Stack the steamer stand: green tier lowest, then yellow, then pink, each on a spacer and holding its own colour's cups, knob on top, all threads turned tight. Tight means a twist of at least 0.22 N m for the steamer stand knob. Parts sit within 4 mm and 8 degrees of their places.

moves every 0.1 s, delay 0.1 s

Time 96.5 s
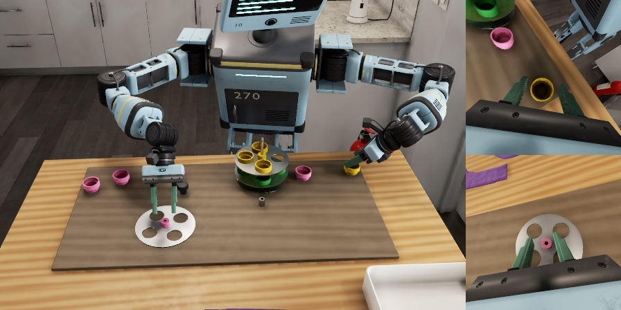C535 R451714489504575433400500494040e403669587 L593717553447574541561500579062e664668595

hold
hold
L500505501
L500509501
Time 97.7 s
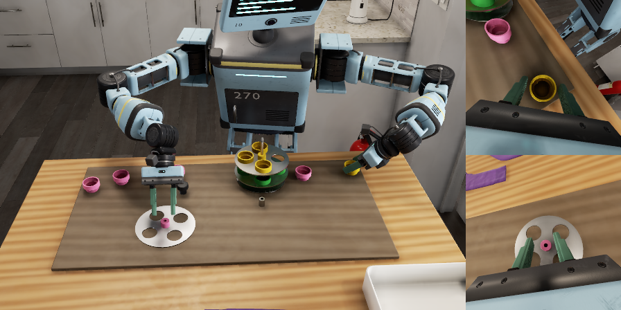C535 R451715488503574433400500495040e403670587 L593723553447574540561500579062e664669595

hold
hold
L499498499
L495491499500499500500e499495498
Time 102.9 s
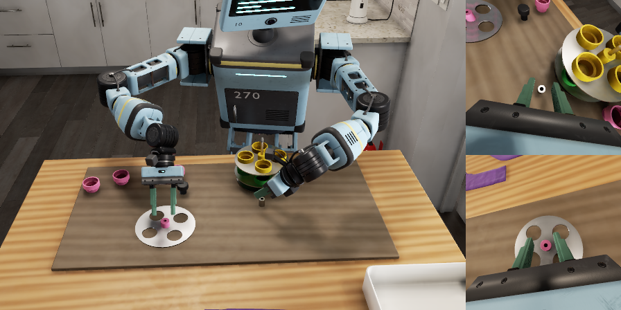C535 R451715488503574433400500495040e403669587 L519717513446574540560500580034e600669547

hold
hold
L500504500
L501509500
L501515500
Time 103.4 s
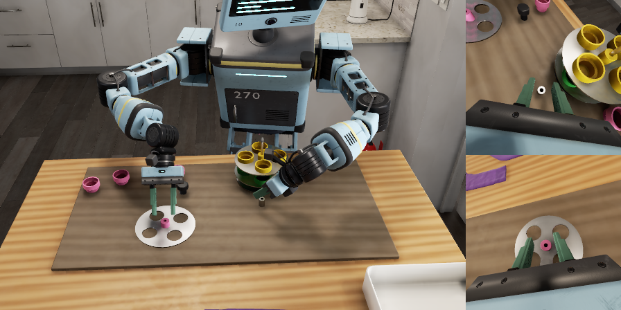C535 R451715488503574433400500495040e403669587 L519718513446574540560500580034e600669547

L500518499
L499515499
L500511500
L500507501
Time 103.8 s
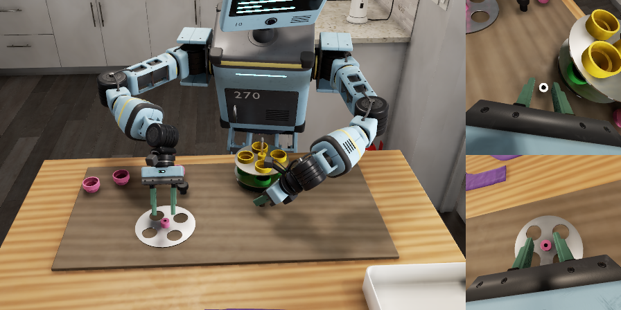C535 R451715488503574433400500495040e403669587 L519725513446574540560500580034e599673547

L500504500
L500502500
hold
L500500500500500500466
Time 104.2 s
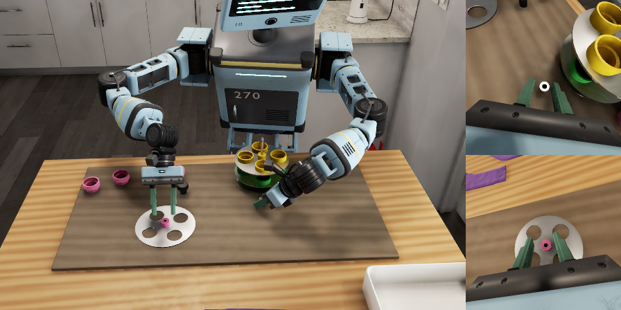C535 R451715488503574433400500495040e403669587 L519727513446574540560500580034e599674547

hold
hold
hold
L500498500
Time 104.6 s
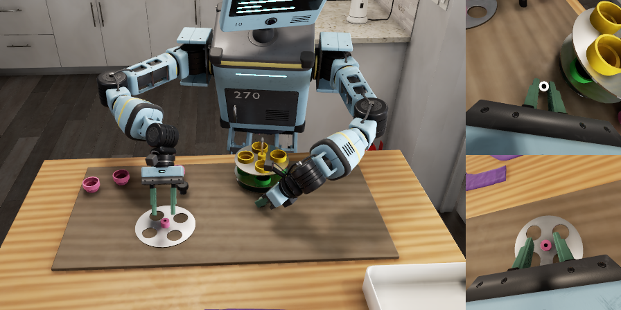C535 R451715488503574433400500495040e403669587 L519727513446574540560500580017e599674547

L500490501e501490499
L500479501500498500500e506485500
L501466502500497499500e509481501
L502458505500496500500e513477502
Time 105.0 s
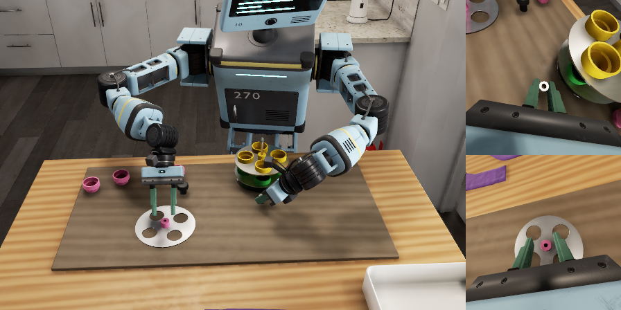C535 R451715488503574433400500495040e403669587 L519722513446574540559500580017e600671547

L502454511500495500500
L502455517500495500500
L503460525500495500500
L504464532500495500500
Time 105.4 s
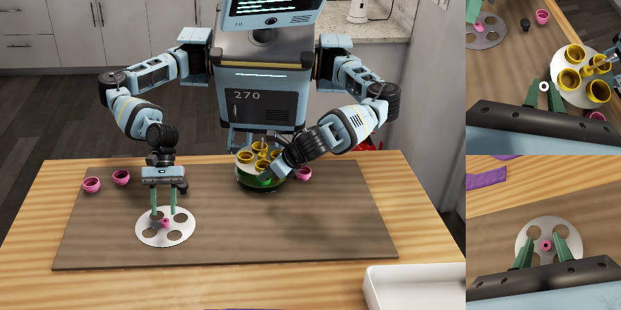C535 R451715488504574433400500495040e403669587 L519703517444575535554500584017e608660549

L504469537501495500500
L504474539501495500500e525479514
L502480538500496500500e521482513
L500486534500496500500e517487511
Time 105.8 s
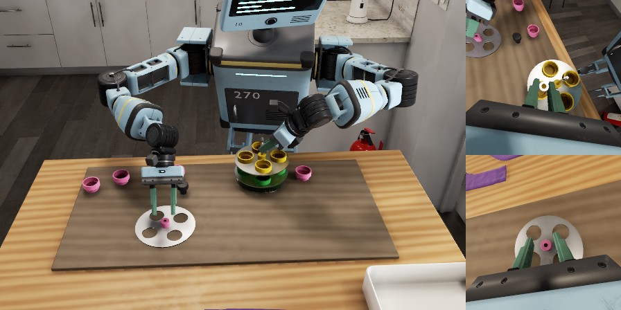C535 R451715488504574433400500495040e403669587 L521689532441574531547500589017e620651554

L496495525
L494499515501499500500
L495503507
L498501502500500500500
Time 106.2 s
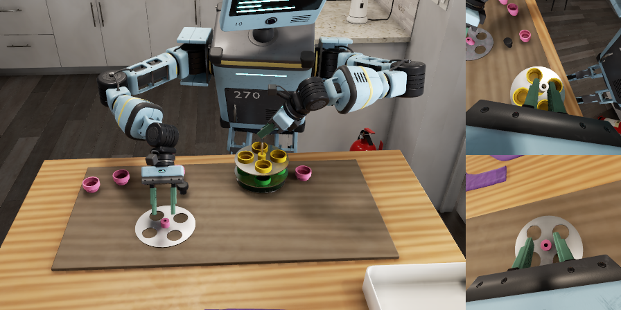C535 R451715488503574433400500495040e403669587 L519686544440574529543500590017e624648557

L500500500
hold
hold
L500501499
L501503499
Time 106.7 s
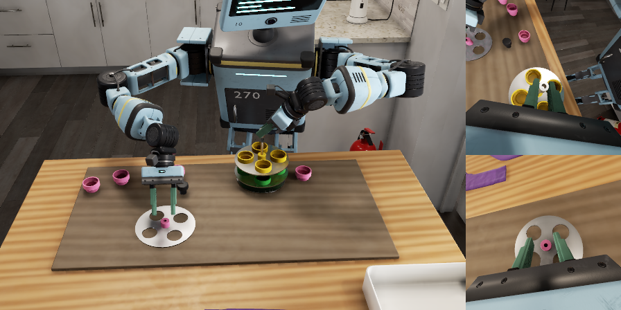C535 R451715488503574433400500495040e403669587 L519686544440574529543500590017e624648557

L501505499
L500505500
L500505500
L500505500
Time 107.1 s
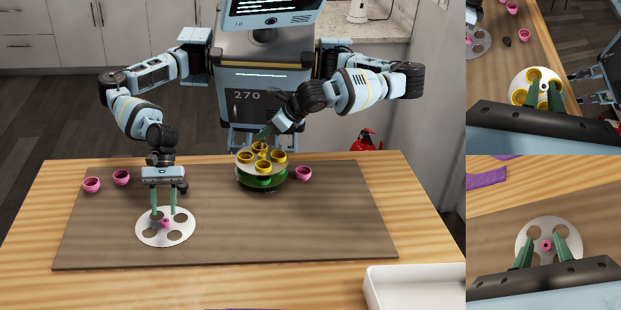C535 R451715488503574433400500495040e403669587 L519688544440574529543500590017e624649557

hold
hold
hold
R500504500 L500509500
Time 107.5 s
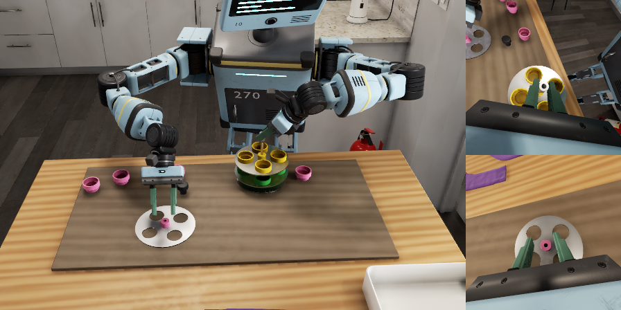C535 R451715488503574433400500495040e403669587 L519689544440574529543500590017e624649557

R500508500 L500518500
R500514500 L500524500
R500517499 L500524499
R500515500 L500520499
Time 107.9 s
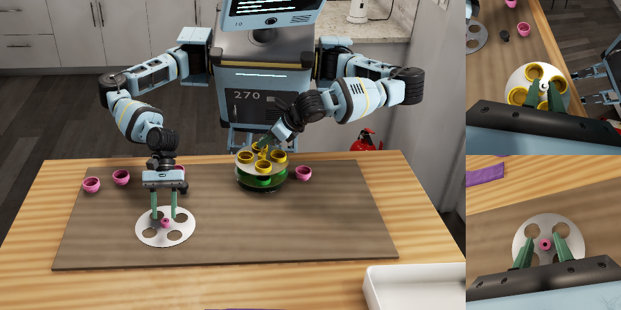C535 R451719488503574433400500495040e403671587 L519697544440574529543500590017e624652556

R500511500 L500513499
R500507500 L500507499
R500505500 L500503499
hold
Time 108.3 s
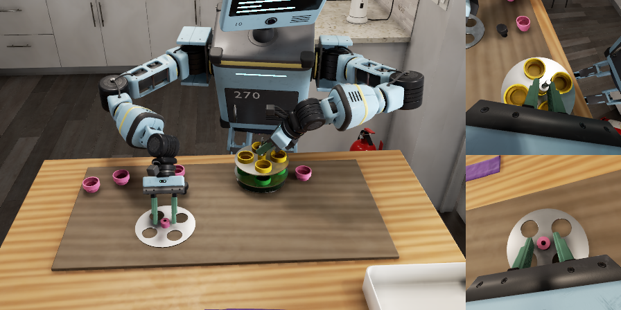C535 R451723488503574433400500495040e403673587 L519702544440574529543500590017e624656555

hold
R501500499500500500460 L500501499500499500513
Le501495501
R500500500 L500500500500500500500
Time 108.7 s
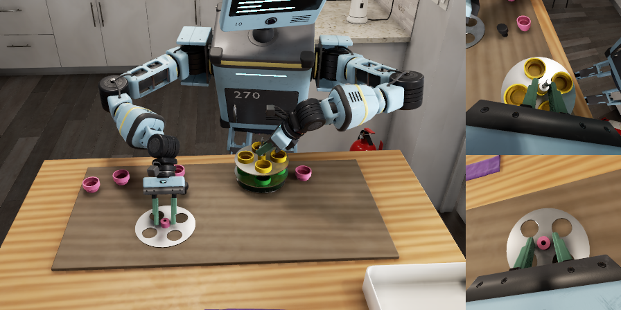C535 R451724488503574433400500495029e403674586 L519702544439574528542500591028e624656555

hold
R500498502500499500500 L502499500
R503492508500496500500 L509496496500498500500
R508484516500492500500 L519493491500495500500
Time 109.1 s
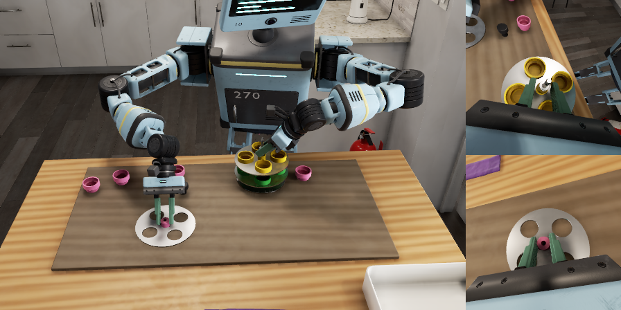C535 R451723489504574433400500494024e403674587 L520702544439574528542500591030e624654556

R516475524500488500500 L531491488500490500500
R525468529500484500500e488483513 L539492489500487500532
R532465530500482500500e492481509 L537499496500487500500
R535465530501481500500 L531509503500488500500
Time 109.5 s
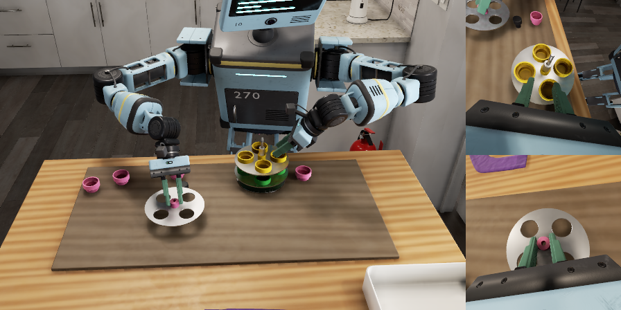C535 R459712499517574435403500475024e398669592 L534699539435574518528500596044e636654563

R536467528501481500500 L527520510500487500500
R538466527500481499500 L526527514500485500500e530507529
R540468527500481499500 L527530512500485500500e527509529
R540468528500482500500 L526527505500487500500e522511526
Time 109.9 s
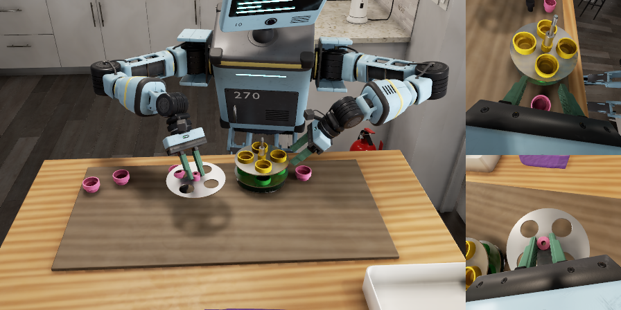C535 R475697512535574442414500449024e397662593 L546708544433574505507500600062e649657574

R540472528501482500500 L518523501501491499500e514509515
R541472528500481500500 L509517500500495499500e506505507
R541477529500481500500 L503510500500498500500
R543480531500482499500
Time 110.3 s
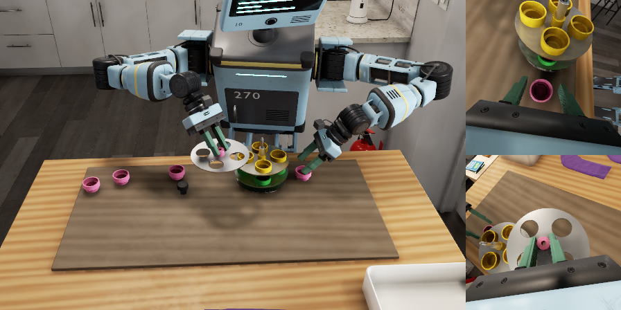C535 R493685524549574454432499427024e401657590 L553717544433574497495500600062e656661582

R545486532500486499500
R544493531500490500500
R541499528e521489484
R536503523500498500500e522489485
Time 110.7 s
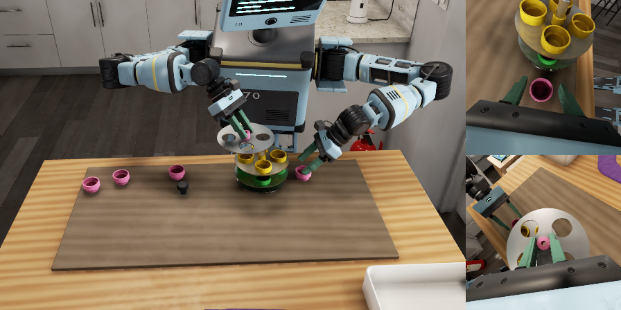C535 R512681538556574464447499415024e408653584 L553717544433574497495500600062e656661582

R526506514e517495488
R516508507e510501492
R507506502e506500496
Re502499499
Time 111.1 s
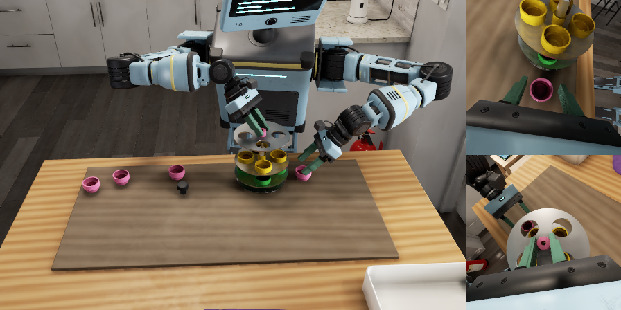C535 R522684543557574465447500415024e416651578 L553717544433574497495500600062e656661582

R500499500
hold
hold
R500501500500501500500
R501502500
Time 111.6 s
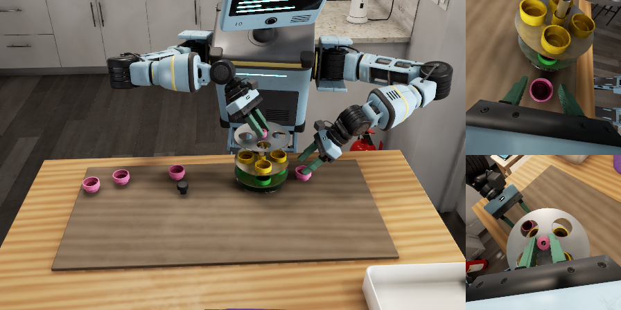C535 R522684543557574465447500415024e416650578 L553717544433574497495500600062e656661582

R501505500
R500506500
R500507500
R500506500
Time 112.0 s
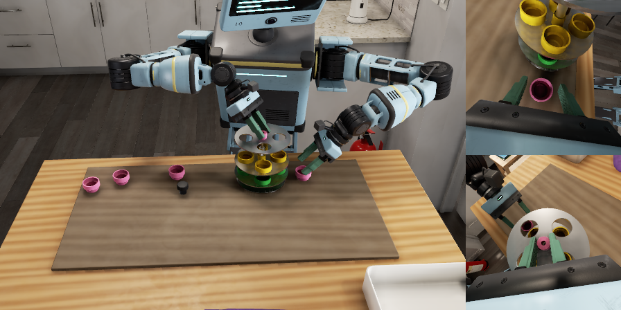C535 R523686543556574464447500415024e416651578 L553717544433574497495500600062e656661582

hold
hold
hold
R500508500 L500504500
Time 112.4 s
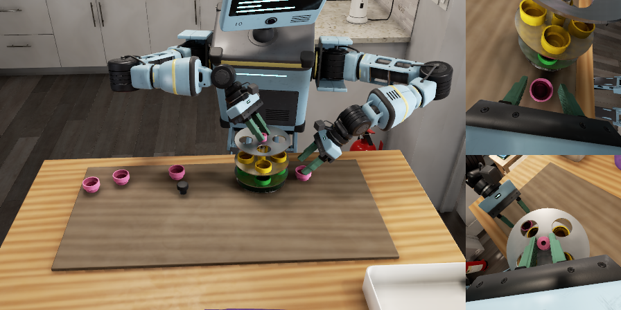C535 R523687543556574464447500415024e416652577 L553717544433574497495500600062e656661582

R500515500 L500509500
R500515500 L500512500
R500511500 L500511500
R500506500 L500508500
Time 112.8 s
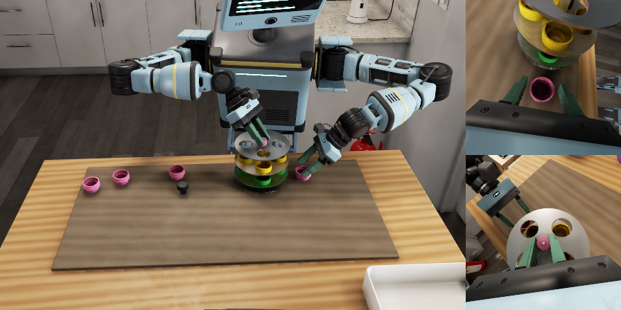C535 R523692543556574464447500415024e416655577 L553720544433574497495500600062e656662581

R500503500 L500505500
hold
L501501500
R500501500500500500513 L501500500500500500483
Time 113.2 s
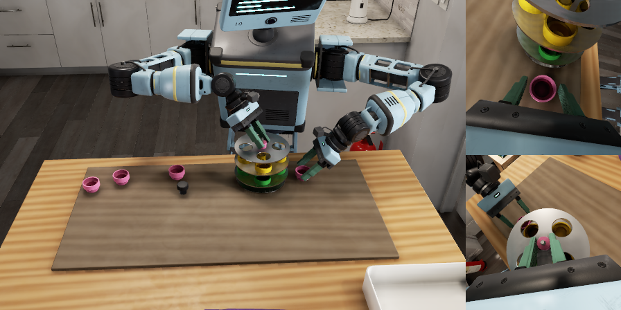C535 R523694543557574464447500415024e416656577 L552723544433574497495500600062e655663581

L500500500
hold
R500500500
R498499501 L501499500
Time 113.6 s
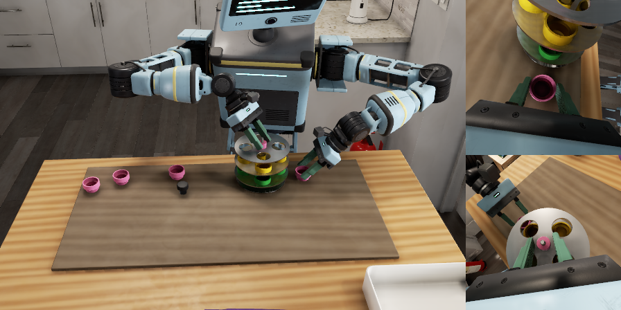C535 R523694543557574464447500415037e416656577 L553723544433574497495500600049e655663581

R490495503 L506492500
R479491505 L511483500
R465492505e469497525 L514472501
R454496502500501500525e463501533 L513462501
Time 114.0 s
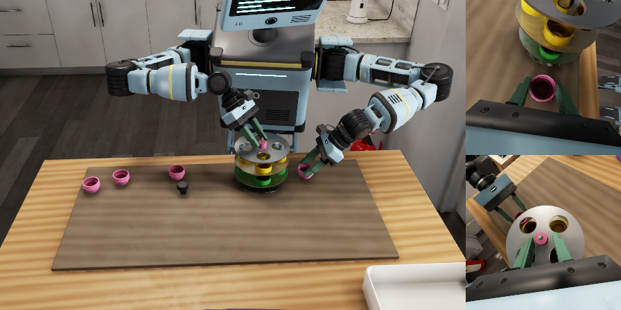C535 R518692544557574464447500415037e412656580 L555719544433574497495500600049e657662584

R448502499e461510538 L505456499
R447507496e464512540 L494455497500501499500
R447512494501501500500 L483458497
R448513492 L474461497500501500500e483476481
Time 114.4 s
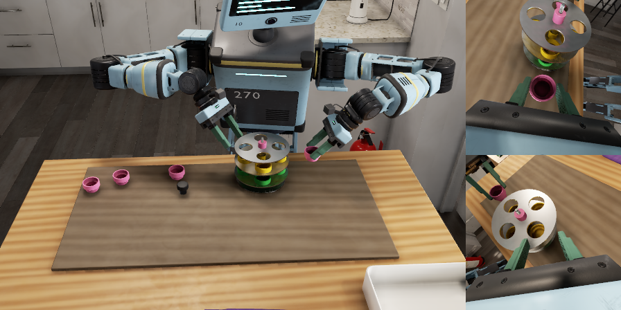C535 R497692544556574463446499416062e396659596 L557701544433574497495500600049e659658587

R449514492500501500500 L466469499
R449514492500501500500 L461477501500501500500
R448514491500501500500 L461487501
R448514491500501500500 L465494501
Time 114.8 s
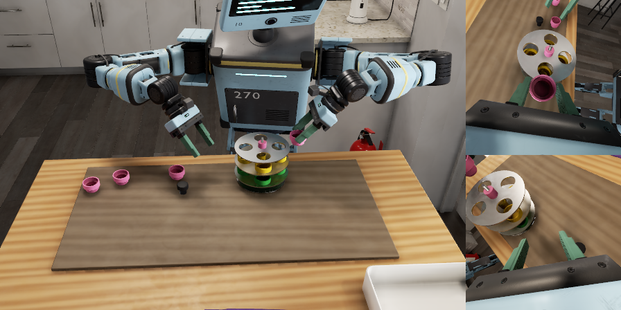C535 R474698541556574462444500417062e386665612 L544687543433575498497500600049e650648577

R449513492500501500500 L474501501
R449512493500501500500 L484504500
R448512493500501500500e495502520 L493504500
R448511493500501500500e496500517 Le498496500
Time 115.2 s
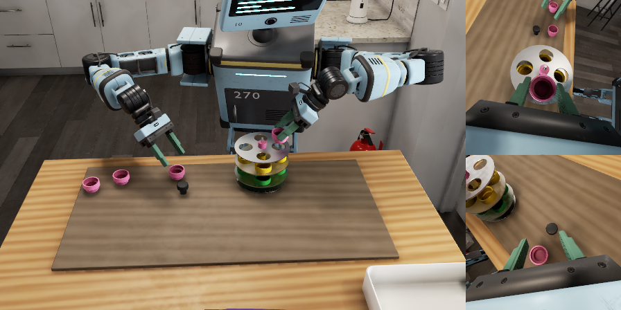C535 R451704537555574462443500418062e382668624 L532686544433574498497500600049e641644570

R448510493500501500500e497500514
R447509493
R447508493500501500500
R447508494 L500500500
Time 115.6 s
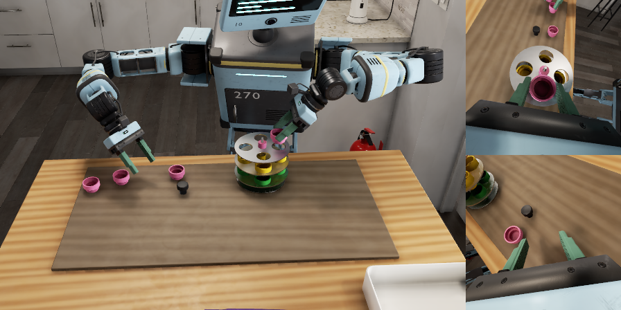C535 R428708534555574461442500419062e380669631 L531687544433574498497500600049e641643570

R447507494500502501500
R448507494
R452508495
R458508495500501500500
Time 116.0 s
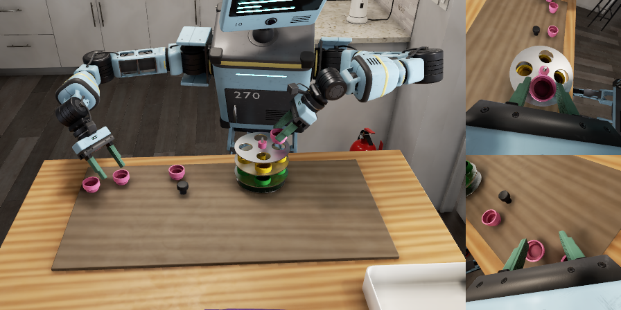C535 R405712532554574460440500420062e380670631 L531687544433574498497500600049e641643570

R469507496
R480506498
R491504499
hold
